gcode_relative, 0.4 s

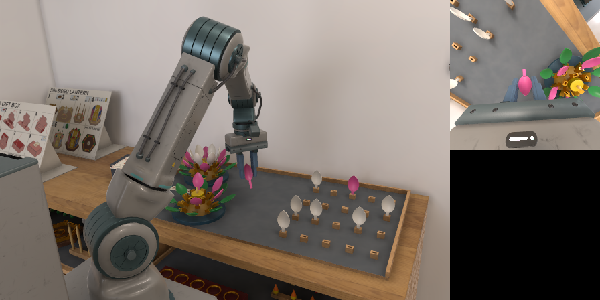R 557 4 124, -3 -4 -100, -76 64 0, 26. Base. Camera -364 -496 568, 80 50 -33, 51 -86 -5

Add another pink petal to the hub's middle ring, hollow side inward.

G91 G1 X-38.1 Y98.3 Z5.1 A-5.7 B5.0 C18.8 S23.2
